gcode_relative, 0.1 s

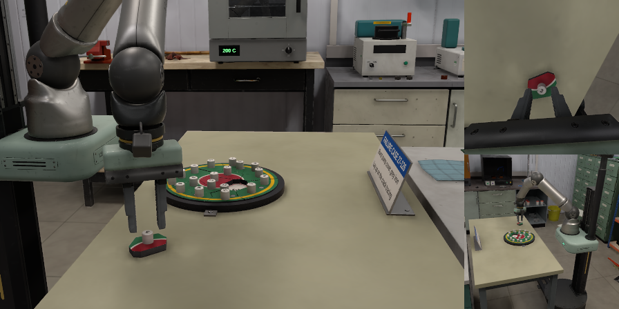R 368 -397 45, 0 0 -100, -91 -41 0, 32. Base. Camera 599 -1070 354, -14 95 -28, 99 14 -2

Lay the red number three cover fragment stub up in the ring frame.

G91 G1 X0.1 Y0.1 Z-5.4 A0.1 B-0.3 C0.0 S32.1
